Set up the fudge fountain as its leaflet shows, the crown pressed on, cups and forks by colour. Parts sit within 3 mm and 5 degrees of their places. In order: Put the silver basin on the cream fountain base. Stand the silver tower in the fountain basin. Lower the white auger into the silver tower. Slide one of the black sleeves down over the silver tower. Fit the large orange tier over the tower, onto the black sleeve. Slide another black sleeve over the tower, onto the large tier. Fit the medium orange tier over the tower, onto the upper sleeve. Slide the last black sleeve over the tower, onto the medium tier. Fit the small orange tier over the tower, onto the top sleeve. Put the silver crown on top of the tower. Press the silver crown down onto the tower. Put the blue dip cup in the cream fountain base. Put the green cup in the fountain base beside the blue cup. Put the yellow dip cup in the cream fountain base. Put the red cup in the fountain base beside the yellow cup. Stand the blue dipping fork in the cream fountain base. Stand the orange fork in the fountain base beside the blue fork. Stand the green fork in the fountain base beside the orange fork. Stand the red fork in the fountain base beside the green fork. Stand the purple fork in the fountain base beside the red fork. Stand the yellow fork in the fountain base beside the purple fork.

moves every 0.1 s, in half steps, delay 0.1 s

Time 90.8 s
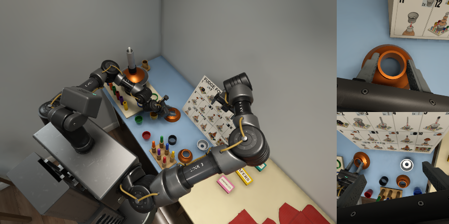C556 R578701385497597523577517439110e567632307 L522775431568568529539500408052e426699446

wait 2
L500486500
L498470501
L493442505500498500500
L487418509500496500500e492440510
L478400518500494500500e485426513
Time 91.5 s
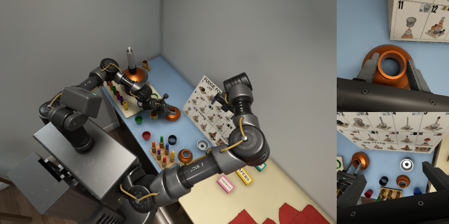C556 R578701385497597523577517439110e567632307 L521767432567568529540500408052e425692447

L469396526500494500500e474418515
L461398532500494500500
L458396534500494500500
L453398537500494500500
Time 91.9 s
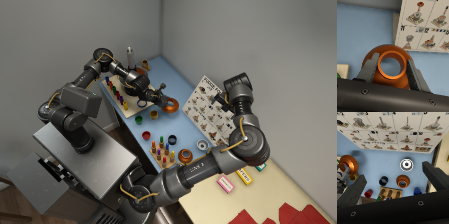C556 R578701385497597523577517439110e567631307 L515747437566568532544500410052e418677450

L451400541500494500500
L449402542500494500500
L447406544500494500500e438428502
L446406545500494500500
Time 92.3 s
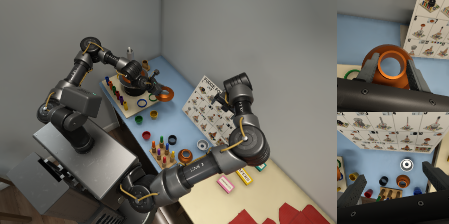C556 R578701385497597523577517439110e567631307 L505727445565568535547500412052e406663452

L444408546498492501500
L443410544
L443412547500494500500
L441412548500494500500
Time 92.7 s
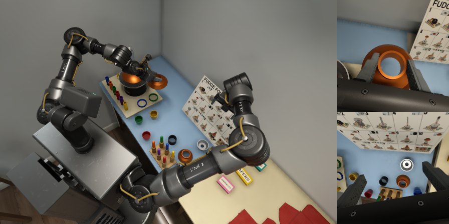C556 R578701385497597523577517439110e567631307 L493709454563568537551499414052e391652451

L441414548500494500500
L439416549501494502500
L438418550501494502500
L436420552500492500500e438472480
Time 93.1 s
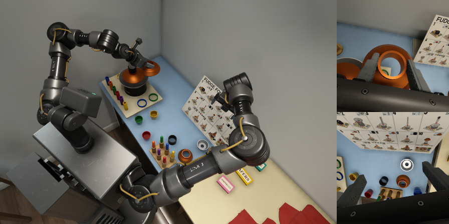C556 R578701385497597523577517439110e567631307 L481692464562568539554500416052e378646449

L434422556e438476480
L431426555502494499500
L429430559502494499500
L428444557500494500500
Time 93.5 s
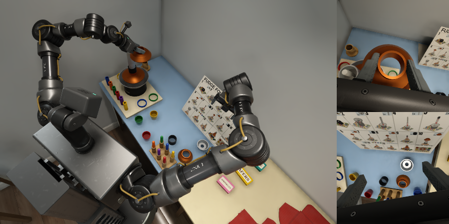C556 R578701385497597523577517439110e567632307 L468677475560568542558500418052e366643445

L432460557500494500500
L444488546500494500500
L455518536
L473550521501496502500
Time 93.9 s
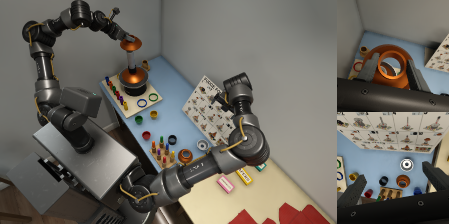C556 R578701385497597523577517439110e567632307 L455671485559568544561499421052e358645444

L490568510e480532506
L498566501
L502550499
L501532497
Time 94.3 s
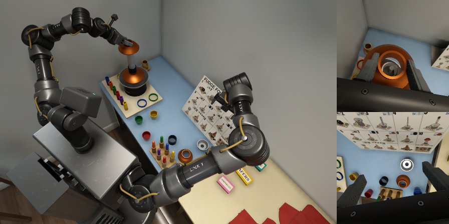C556 R578701385497597523577517439110e567632307 L453683487557568545562500421052e355651445

L499522498
L499510498
L500504500
hold
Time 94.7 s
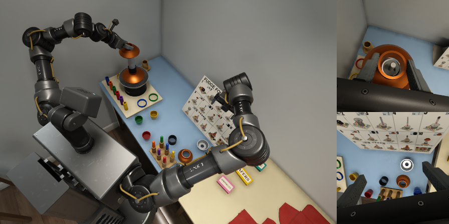C556 R578701385497597523577517439110e567632307 L452687487558568545562500421052e354653446

hold
hold
L501504497
L504512495
L503526498
